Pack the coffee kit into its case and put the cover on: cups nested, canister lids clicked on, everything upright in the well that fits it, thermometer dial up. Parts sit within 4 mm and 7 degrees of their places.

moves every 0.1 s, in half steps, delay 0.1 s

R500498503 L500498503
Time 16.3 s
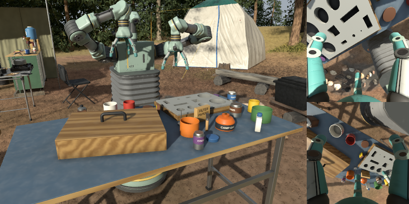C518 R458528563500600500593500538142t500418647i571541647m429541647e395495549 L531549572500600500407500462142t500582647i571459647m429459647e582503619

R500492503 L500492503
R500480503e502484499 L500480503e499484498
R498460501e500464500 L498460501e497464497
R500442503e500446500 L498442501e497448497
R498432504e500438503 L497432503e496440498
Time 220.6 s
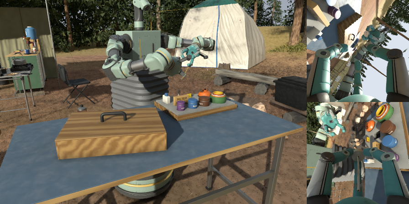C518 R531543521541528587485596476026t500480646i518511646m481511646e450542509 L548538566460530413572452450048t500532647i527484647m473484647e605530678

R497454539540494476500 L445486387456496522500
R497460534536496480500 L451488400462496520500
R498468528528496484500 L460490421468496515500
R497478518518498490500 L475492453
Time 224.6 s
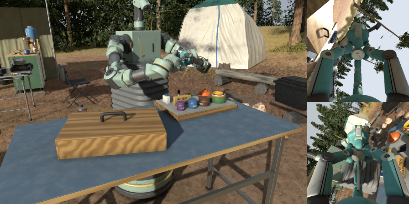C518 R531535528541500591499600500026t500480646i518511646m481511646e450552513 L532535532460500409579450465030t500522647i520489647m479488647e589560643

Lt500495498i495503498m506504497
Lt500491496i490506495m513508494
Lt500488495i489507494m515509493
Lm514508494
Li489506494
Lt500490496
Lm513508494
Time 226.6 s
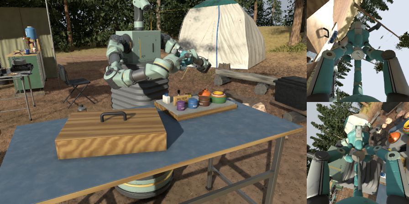C518 R531535528541500591499600500046t500469647i526516646m473516647e450552513 L532535532460500409579450465027t500521647i518490646m481488647e589560643

R474498446
R461498415
R452498399
R453496403
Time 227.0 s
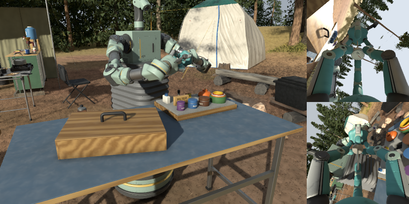C518 R525535516541500591499600500046t500469647i526516646m473516647e451544510 L532535532460500409579450465027t500521647i518490646m481488647e589560643

R459494419
R475492453
R489492481
hold
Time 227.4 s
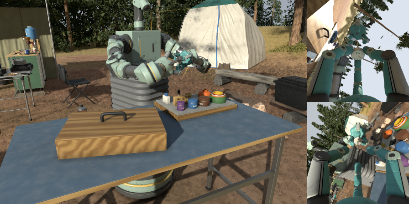C518 R520535504541499591500600501046t500469647i526516646m473516647e455534508 L532535532460500409580450465027t500521647i518490646m481488647e589560643

hold
hold
R485500513491500505500 L498502513510500496500
R468502517481502511500 L497506524521500490500
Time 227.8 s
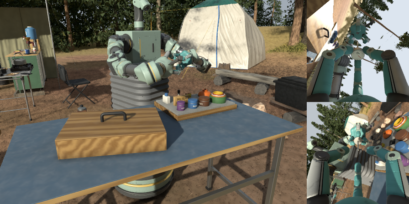C518 R520535504540501591499600500046t500469647i526516646m473516647e455534508 L532536532460501409579451464027t500521647i518490646m481488647e589559643

R450506522469504516500 L496510535532500485500
R439506524462504520500 L493510541540500482500
R434508525460504521500 L491514545544500481500
R434508525459504522500 L492514546545500479500t500489495i487507494m514510493
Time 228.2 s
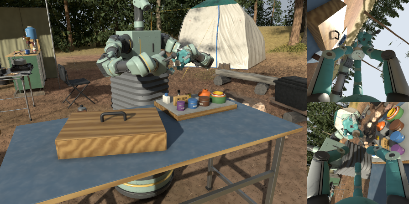C518 R511537507541523588488597480046t500469647i526516646m473516647e440534507 L532538538461523411575452455027t500521647i518490646m481488647e595547643

R434510525459504522500 L492516546547500481500t500487495i486508493m516511492
R434508525457504524500 L494516545547500481500t500486494i484509492m517511491
R433508523457502524500 L494516545547500481500
R433508523457502524500 L493516543545500479500t500488495i486508493m516510492e502398472
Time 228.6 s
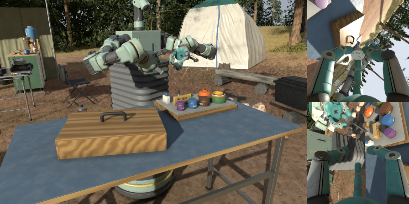C518 R500540510538549578475587458046t500469647i526516646m473516647e425530507 L531543545465550421570458442026t500520647i518490646m481489647e598531641

R434510525459502522500e437476510 L493516543545500479500t500489495i487507494m514509493
R434510525459504522500e441480511 L493516543545500479500t500490496i489507495m513508494
R436512524459504522500e441482514 L493518543548500479500
R436510524459504522500 L491516542545500479500
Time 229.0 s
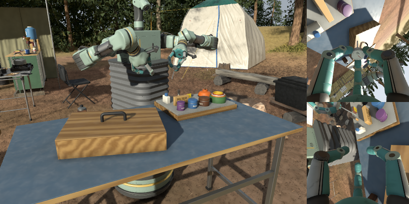C518 R488543513532571563463570439046t500469647i526516646m473516647e413526509 L530547553473573438566467432027t500521647i518490646m481489647e597516636

R437510525459504522500 L491516542545500479500
R436510526459504522500 L491518542545500479500
R436510526457504524500 L491518542547500481500
R436510524457502524500 L491520542547500481500
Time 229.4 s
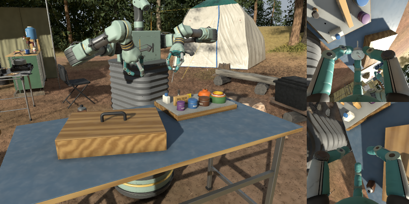C518 R477546516522588542454548425046t500469647i526516646m473516647e403522513 L528551560482590460562478425027t500521647i518490646m481489647e593504629

R436512524459502522500 L493520538545500479500
R437512525459502522500 L493522535545500479500
R437514525459504522500 L494528529544500481500
R439512524460504524500 L494538529542500482500
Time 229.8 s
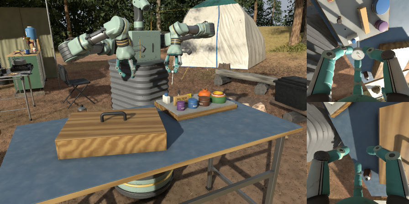C518 R466549519510598519448521417046t500469647i526516646m473516647e396518516 L528555567493599485561492421027t500521647i518490646m481489647e585496620

R447510522464504520500 L495568528528500486500
R458508518472502516500 L497598527515500493500
R474504512 L499608520
L499594511
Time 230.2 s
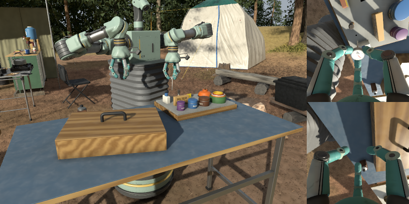C518 R458551521501600501445501416046t500469647i526516646m473516647e392516518 L527570571499600499560499420027t500521647i518490646m481489647e582502615

R497498505498500501500 L500558506
L498528504
hold
hold
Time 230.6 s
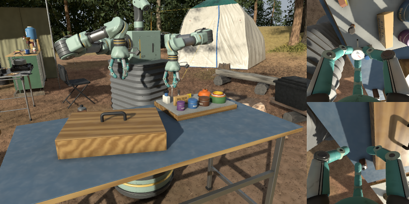C518 R457551521500600500445500416046t500469647i526516646m473516647e391516519 L527577571499600498560499420027t500521647i518490646m481489647e583507614

hold
L500508503
L498518501501500502500
L498522501
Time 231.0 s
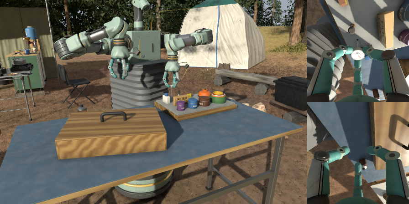C518 R457551521500600500445500416046t500469647i526516646m473516647e391516519 L527579571499600498560499420027t500521647i518490646m481489647e583508614

L498518501
L501514502
L501512502i488506494m512509494
hold
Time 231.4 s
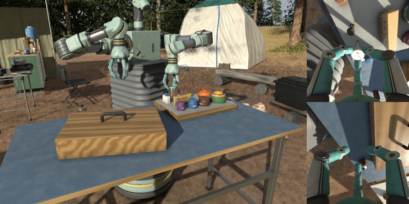C518 R457551521500600500445500416046t500469647i526516646m473516647e391516519 L527582571499600499560500420027t500521647i518490646m481489647e583511614

L500502503
hold
hold
L498508504
L498518504502500499500
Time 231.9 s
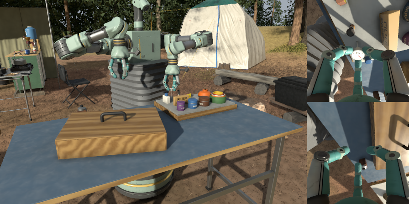C518 R457551521500600500445500416046t500469647i526516646m473516647e391516519 L527583571499600499560500420027t500521647i518489646m480489647e583511614

L498528504
L500528503
L500520503
hold
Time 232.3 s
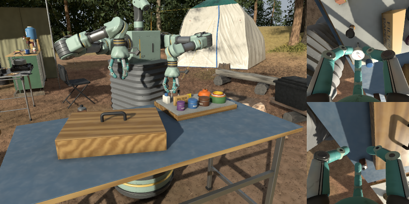C518 R457551521500600500445500416046t500469647i526516646m473516647e391516519 L527587571499600500560500420027t500521647i518489646m480489647e582514613

hold
Lm514508494
Li489507495m513507494
Lt500493497i492505496m510505496
L500498503t500498499i497502499m503502499
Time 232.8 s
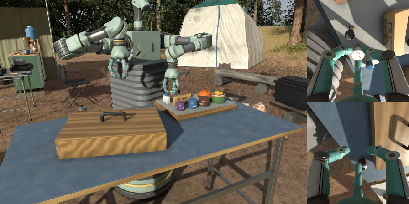C518 R457551521500600500445500416046t500469647i526516646m473516647e391516519 L527588571499600500560500420027t500521647i518489646m480489647e582514613

L500496503t500501500i500499500m499500500
L500494503t500502500i501499500m498499500
L500488503t500503500i503498500m497499500
L500472503t500504500i504498500m497498500
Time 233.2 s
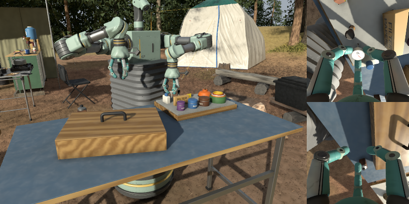C518 R457551521500600500445500416046t500469647i526516646m473516647e391516518 L527588571499600500560500420031t500523647i519488647m478488647e582514613

L500458503t500506500i505497500m495497500
L500462503i504498500m497498500
L500476503
hold
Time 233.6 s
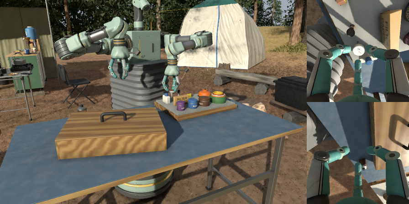C518 R457551521500600500445500416046t500469647i526516646m473516647e391516519 L526582571499600500560500420041t500529647i524486646m474485647e582510613

Li501500500
hold
hold
hold
R476508500500502500500t500505500i497497500m504497500 L508474512
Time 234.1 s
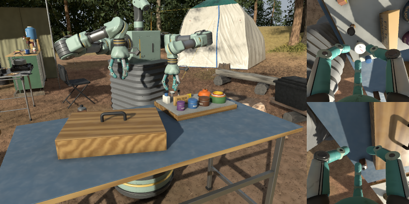C518 R457551521500600500445500416046t500469647i526516646m473516647e391516519 L526582571499600500560500420042t500529647i525486647m474485647e582510613

R449520496 L517450525
R418534494500504500500t500505500i497498500 L537438552
R400542494498504501500t500501500m501500500 L552444579
R390546492498504501500t500504499i495498499m505497499 L569456599
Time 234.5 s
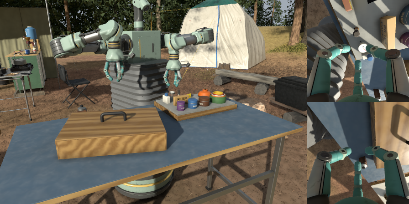C518 R446556519500600500444500417037t500475647i524513646m477513646e378513528 L531574578499600499560500420042t500529647i525486647m474485647e587504620

R389548490498504501500t500501500i498499500m502499500 L577466608
R387548489500504500500t500504499i496498499m505497499 L581470607
R387548489500506500500t500499501i500500501m500500501 L583472605
R386548487500506500500e442476595 L582470604
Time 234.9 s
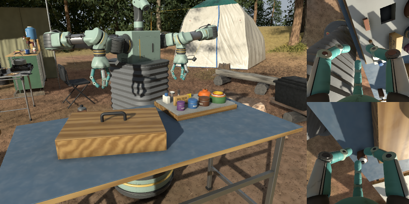C518 R430564518500600500442500419030t500477646i520512646m480511646e366508542 L543569593499600499560500420042t500529647i525486647m474485647e596501636

R387550489e454486585 L582468604
R393552489497504500500t500499500 L583468603
R401556490498504501500 L585468601
R425554493 L588470601
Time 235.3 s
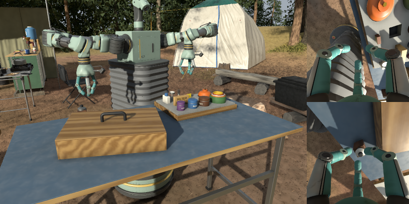C518 R411573515500600500440500420033t500475647i521512647m479512647e357504558 L557564610499600499560500420042t500529647i525486647m474485647e603498661

R451550498 L588468601
R476534500 L586470603502498499500
L582470604
L577470608e464506645
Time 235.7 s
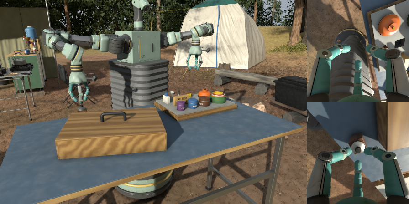C518 R402581514499600500439500421033t500475647i521512647m479512647e355504563 L574558629499600499561500421042t500529647i525486647m474485647e602498695

R500498503 L573468612
L567468614
L560470612
L551474599
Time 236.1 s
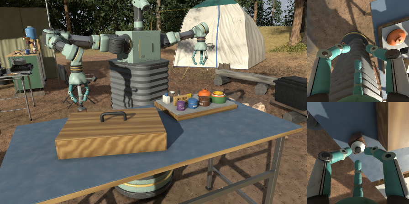C518 R402581514499600500439500421033t500475647i521512647m479512647e355504563 L585553648499600499561500421042t500529647i525486647m474485647e594502718

L540478579
L525486550
L511492525
hold
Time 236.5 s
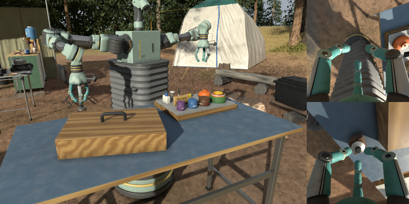C518 R402581514499600500439499421033t500475647i521512647m479512647e355504562 L591551659499600499561500421042t500529647i525486647m474485647e588507728

hold
hold
hold
hold
R500510503499502498500
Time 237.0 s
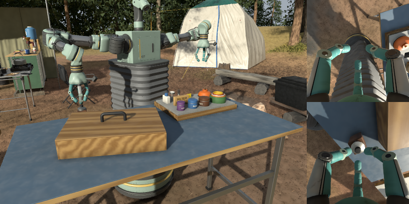C518 R402581514499600500439499421033t500475647i521512647m479512647e355504562 L591551659500600500561500421042t500529647i525486647m474485647e589507728

R498524501
R498532501500500497500e499518496
R497530500
R498520501
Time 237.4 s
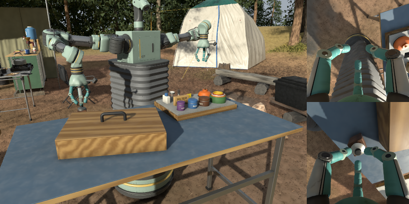C518 R402585514500600500438500421033t500475647i521512647m479512647e355506562 L591551659500600500561500421042t500529647i525486647m474485647e589506727

hold
hold
hold
hold
hold
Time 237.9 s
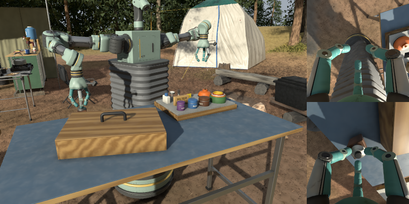C518 R402587514500600500439500421033t500475647i521512647m479512647e355507562 L591551659500600500561500421042t500529647i525486647m474485647e589506728

hold
R499498498
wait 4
Rt500505500i495497500m505497500
hold
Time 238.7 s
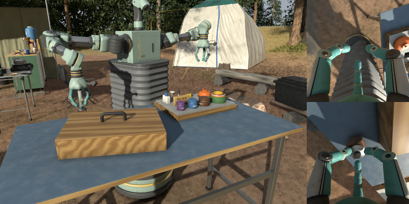C518 R402588514500600500439500421032t500476647i521512647m480512647e355507562 L591551659500600500561500421042t500529647i525486647m474485647e589506728

Rt500505500i495497500m505497500
Rt500505500i495497500m506497500
Rt500505500i495497500m505497500
Rt500505500i495497500m506497500
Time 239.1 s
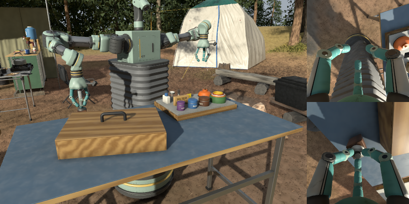C518 R402588514500600500439500421017t500483647i514508647m486508647e355507562 L591551659500600500561500421042t500529647i525486647m474485647e589506728

Rt500505500i495497500m506496500
Rt500501500i495497500m501499499
Rt500506497i493496496m509495495
Rt500515492i482490488m520489487
R498498501t500518490i479488484m523486484
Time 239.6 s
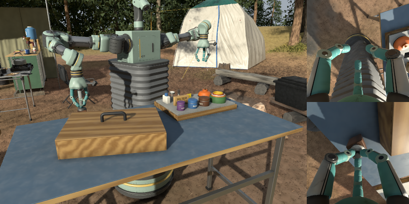C518 R402587514500600500439500421012t500485647i511507648m488507648e355507562 L591551659500600500561500421042t500529647i525486647m474485647e589506728

R498496501
R498486501i481488486m522487485
R500472503
R500460503
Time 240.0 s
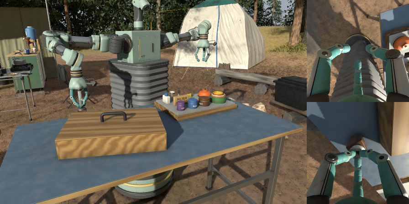C518 R402587514500600500439500421011t500486646i511506646m489507647e355506562 L591551659500600500561500421042t500529647i525486647m474485647e589506728

R500456503
R500462503t500518490i479488485m523486483
Rt500520489i477486483m525485481
R498488501t500522487i474485480m528483478
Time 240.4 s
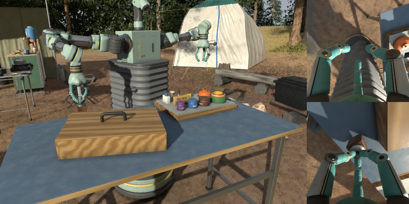C518 R402581514500600500439500421010t500486646i511506646m489507647e355504563 L591551659500600500561500421042t500529647i525486647m474485647e589506728

Rt500523486i473484479m529483477
R498496501
hold
R500478503
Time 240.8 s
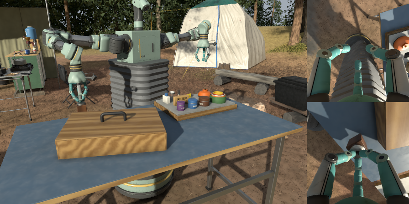C518 R402580514500600500439500421010t500486646i511506646m490507647e355504563 L591551659500600500561500421042t500529647i525486647m474485647e589506728

R500450503e496490511
R501412502e498480513
R504384505e500472513
R525380508
